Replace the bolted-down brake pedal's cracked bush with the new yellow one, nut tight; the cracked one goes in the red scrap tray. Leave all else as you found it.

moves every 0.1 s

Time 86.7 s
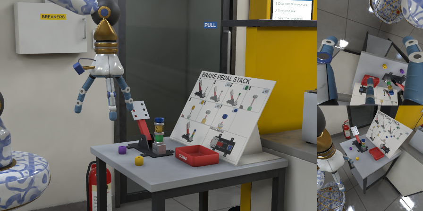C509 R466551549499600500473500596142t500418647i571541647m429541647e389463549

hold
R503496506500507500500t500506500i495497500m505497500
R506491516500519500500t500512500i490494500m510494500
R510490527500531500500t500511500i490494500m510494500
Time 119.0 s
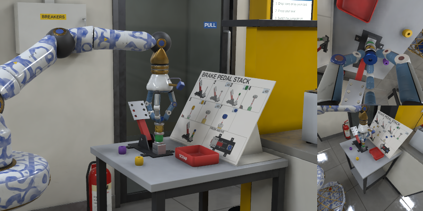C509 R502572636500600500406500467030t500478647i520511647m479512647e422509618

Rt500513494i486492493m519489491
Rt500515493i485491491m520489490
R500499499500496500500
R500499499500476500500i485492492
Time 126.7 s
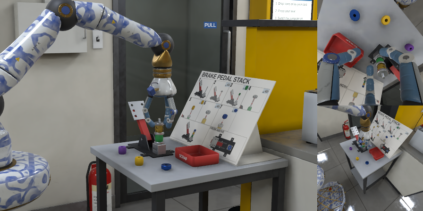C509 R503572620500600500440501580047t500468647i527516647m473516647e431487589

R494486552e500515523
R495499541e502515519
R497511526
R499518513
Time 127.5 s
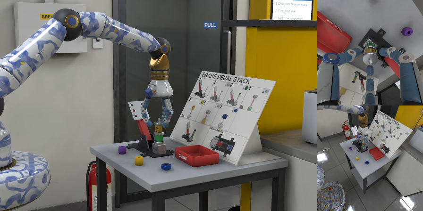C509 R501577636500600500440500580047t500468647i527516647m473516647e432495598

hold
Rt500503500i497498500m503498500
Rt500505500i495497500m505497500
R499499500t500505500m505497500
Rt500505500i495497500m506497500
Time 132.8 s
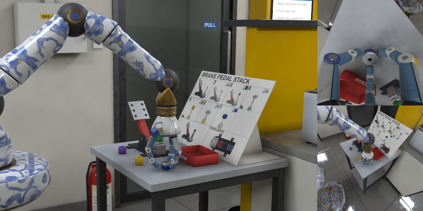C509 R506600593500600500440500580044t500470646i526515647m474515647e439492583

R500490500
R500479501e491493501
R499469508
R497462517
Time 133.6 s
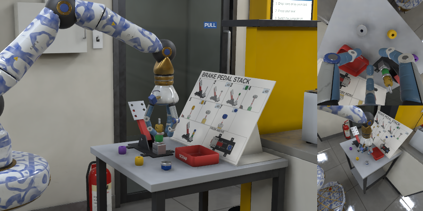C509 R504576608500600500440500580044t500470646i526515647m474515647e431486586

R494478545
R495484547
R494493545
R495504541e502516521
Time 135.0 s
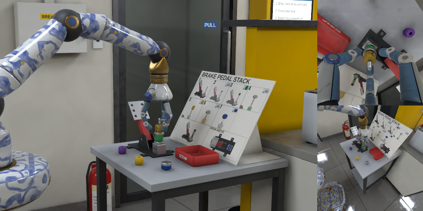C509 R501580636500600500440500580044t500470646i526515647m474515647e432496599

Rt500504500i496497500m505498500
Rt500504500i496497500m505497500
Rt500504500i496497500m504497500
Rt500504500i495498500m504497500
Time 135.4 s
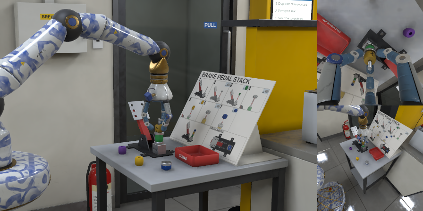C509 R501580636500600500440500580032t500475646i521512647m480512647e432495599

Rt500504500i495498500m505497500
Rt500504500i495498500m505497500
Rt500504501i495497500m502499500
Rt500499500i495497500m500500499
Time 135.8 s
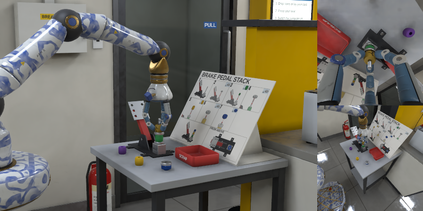C509 R501580636500600500440500580025t500479647i517510647m482510647e432495599

Rt500505497i492495496m510495495
Rt500511495i487492492m517491492
Rt500512495i486492491m518490491
R500497499m516491492
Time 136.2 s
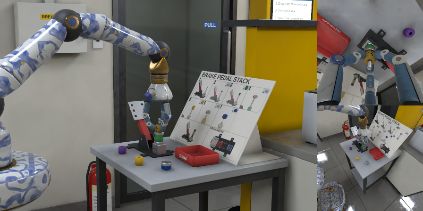C509 R501580636500600500440500580022t500480646i516509646m484509646e432496599

R500488499
R500478499
R500472499
R501471499
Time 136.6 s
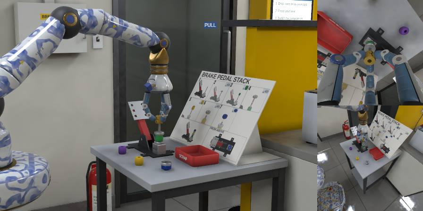C509 R501571636500600500440500580022t500480646i516509646m484510647e431493597

R504474497501502499500
R510479493501506498500t500512495i485491492m516489491
R522492486503514494500t500511495i486492492m515490492
R534506480506522491500
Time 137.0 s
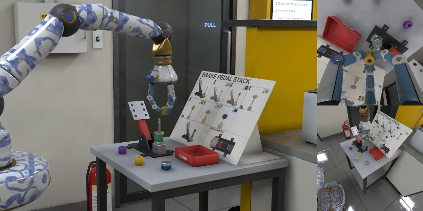C509 R508565632507600503452501588022t500480646i516509646m484509646e431492595

R540517475509529489500t500512495i485492492m516490491e503498494
R541523475511532488500t500514493i483491490m518489489e502499496
R541526475513532488500t500515493i481490489m520487488e505501495
R540527475514529488500t500516492i480489488m521487487e508504494
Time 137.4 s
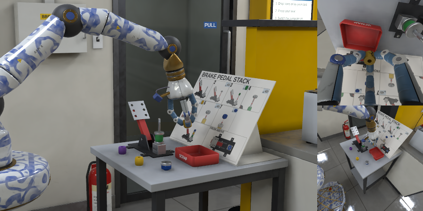C509 R526575622526596512494489599022t500480646i515509646m484509646e434492592

R532524480511522491500
R523519485508515494500
R512511493
R504504497501502498500
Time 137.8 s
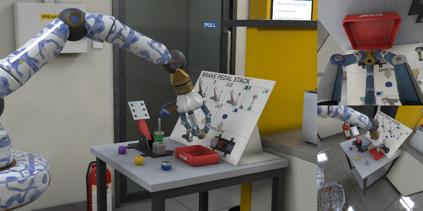C509 R534582617535592515511480597022t500480646i515509646m484509646e438495591

Rt500513494i483490490m518489490
Rt500511495i486492492m515490492
R499502500
R496513501500499500500
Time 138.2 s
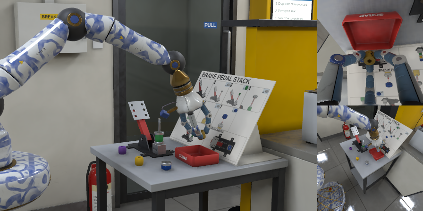C509 R534582617536592515511480597022t500480646i515509646m484509646e437495591

R493524502500498500500i486492493
R493531501499498500500
R495531501499498500500
R497526501499498499500
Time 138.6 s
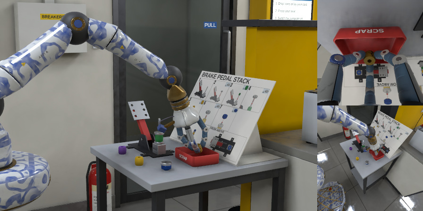C509 R532595617536592515507481598022t500480646i516509646m484509646e439498592

R499520500
R500510500500499500500
hold
hold
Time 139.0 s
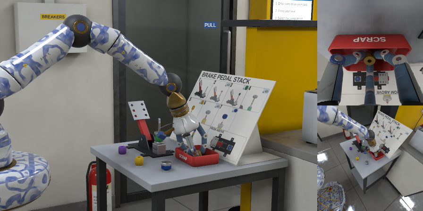C509 R532599617536592515506481598022t500480646i516509646m484509646e441500592

hold
Rt500506498i493496497m508495497
Rt500501500i499500500m501500500
Rt500499500i501500500m499500500
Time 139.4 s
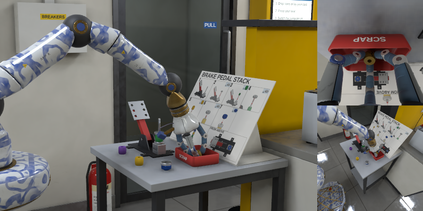C509 R532599617536592515506481598024t500479646i516510647m482510647e441500592

Rt500498500i501501500m499500500
Rt500498499i502501499m499500499
Rt500497499m498501499
Rt500498500i502501500
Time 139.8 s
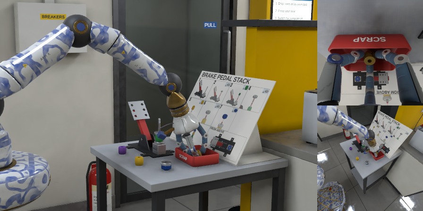C509 R532599617536592515506481598029t500476645i518511646m481510646e441500592

Rt500500501i503501500m498502500
R500494499m498502500
R500484499t500500501i502501500
R494477499499498501500t500499500
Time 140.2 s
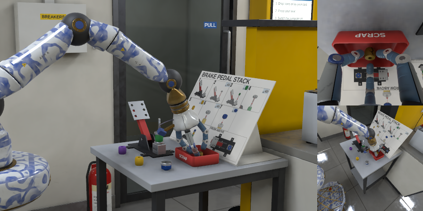C509 R531595617535592515506481598033t500476647i521512646m479512646e440498591

R485475497496494502500
R472480493493487504500
R458488489490481507500e480478496
R449495487488476510500
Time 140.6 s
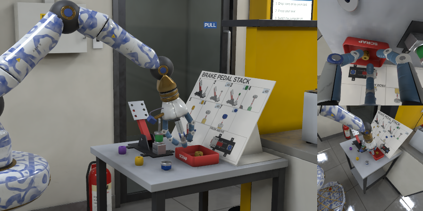C509 R517588613526596512486492599034t500475646i521512646m478513646e433490589

R445500487487472512500
R445504486488472512500
R445506486490473513500
R451507487492477511500
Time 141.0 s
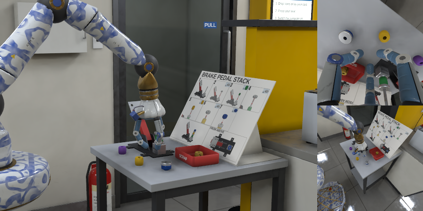C509 R494589608507600503449501586034t500475646i521512646m478513646e426482586

R462508490495484509500
R475507494497490506500
R489504497
hold
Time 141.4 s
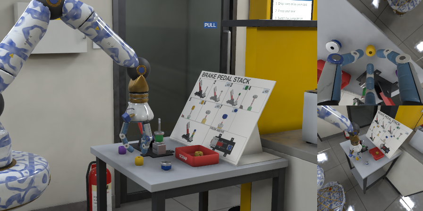C509 R485592605500600500439500579034t500475646i521512646m478513646e423480584

hold
R499510500t500497500i503502500m497502500
R498520501t500496500i504502500e506508508
R499523501e507509509
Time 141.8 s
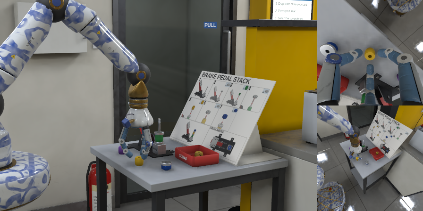C509 R485597606500600500439500579040t500472646i524514646m476514646e425482585

R499518500
R500510499
hold
R500500500
hold
Rt500503500i498499500m502499500
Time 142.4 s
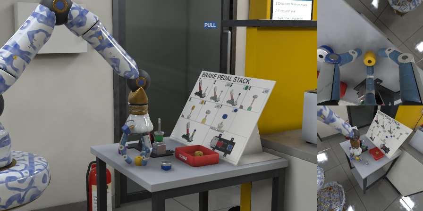C509 R485601605500600500439500579041t500471647i525514646m475514647e427484587

Rt500505500i497498500m504497500
Rt500505500i497498500
Rt500505500i496498500m504497500
Rt500505500m504498500
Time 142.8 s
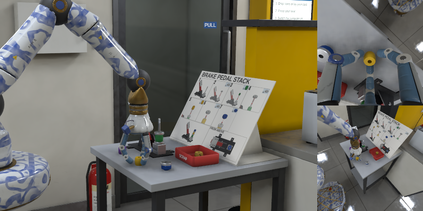C509 R485601605500600500439500579032t500477646i522512646m479512647e427484587

Rt500505500i496498500m504498500
Rt500505500m504498500
Rt500499500i496498500m500500499
Rt500504498i495497498m505497497
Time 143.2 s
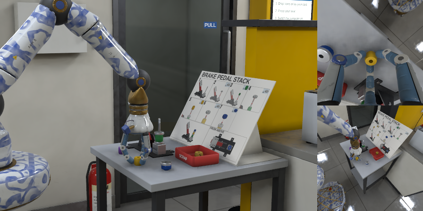C509 R485601605500600500439500579025t500481647i519511647m482510647e427484587

Rt500512494i486492493m516491492
Rt500516493i482490490m520489490
Ri483490490
R500498500t500514493
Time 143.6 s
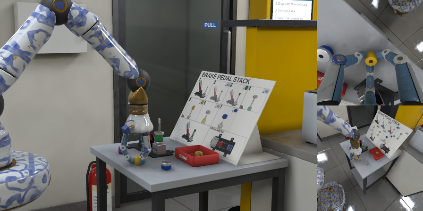C509 R485601605500600500439500579022t500483646i518510646m484510646e427484587

R500490500t500514493i482489490m519489489
R501481502
R505470508t500515492i481489489m520489488
R509463516m520488488
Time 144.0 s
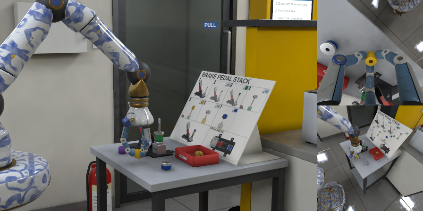C509 R486593607500600500439500579022t500483646i518510646m484509646e424481586

R513460525t500516492i479488488m522488487
R515460530t500518490i477487485m524486484
R517462533t500519490i476486484m525486484
R518462535
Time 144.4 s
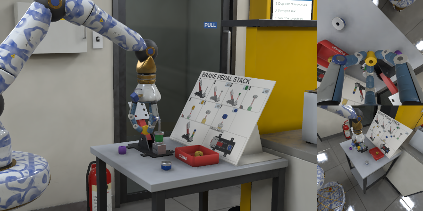C509 R492576619500600499439500580021t500483646i517510645m484509646e423482588

R519464535
R519467534e513519517
R516475529e513520516
R511483523501500500500
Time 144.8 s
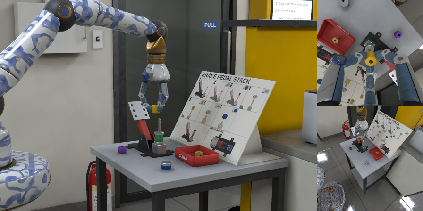C509 R499562633500600499439501580021t500483646i517510645m484509646e429489594

R506491512
hold
hold
R502509500
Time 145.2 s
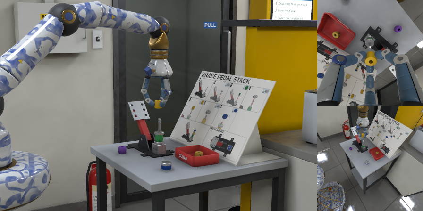C509 R501560636500600500439500580021t500483646i517510645m484509646e430491595

R503518500
R502521500
R500517500
R500513500
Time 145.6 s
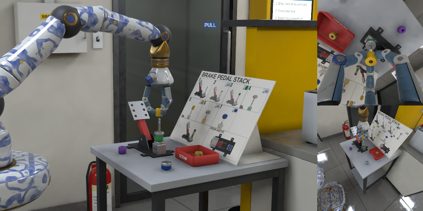C509 R502568636500600500439500580021t500483646i517510645m484509646e431493596

R500509500
R500505500
hold
hold
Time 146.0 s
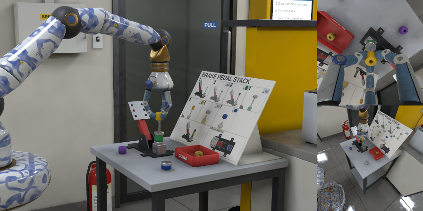C509 R502571636500600500439500580021t500483646i517510645m484509646e432493596

hold
R500507500
R500515500
R500519500
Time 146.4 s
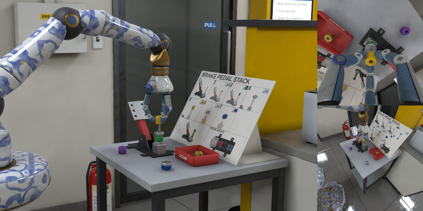C509 R502575636500600500439500580021t500483646i517510645m484509646e432494597

R500519500
R500516500
R500511500
R500506500
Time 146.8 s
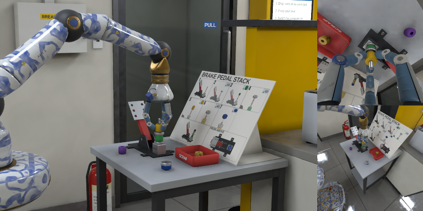C509 R502581636500600500439500580021t500483646i517510645m484509646e433496598

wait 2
Rt500514493i481490490m520489489
Rt500505498i493496497m507496497
Rt500499500i501500500m499500500
Rt500499500i501500500m499501500
Rt500499500i501501500m499501500
Rt500498500i501501500m499501500
Rt500493500i505503500m496503500
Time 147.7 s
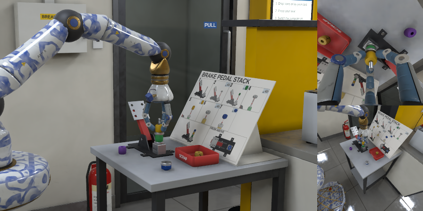C509 R502581636500600500439500580027t500480646i519511646m481511646e433496598

Rt500493500i506503500m495503500
Ri504502500
Rt500498500i501500500
R500498500t500499500
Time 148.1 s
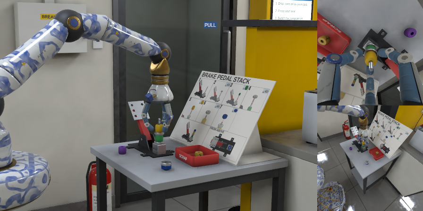C509 R502581636500600500439500580039t500473646i524514646m477514646e433496598

R500490500
R500481499
R500476494
R501476487
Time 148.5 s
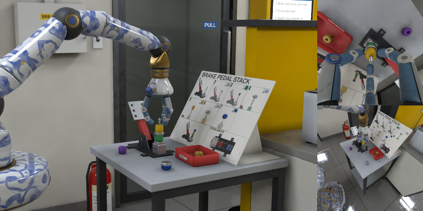C509 R502575635500600500439500580039t500473646i524514646m476514646e432494596

R503486474
R504498462e496487486
R505510455
R505517454
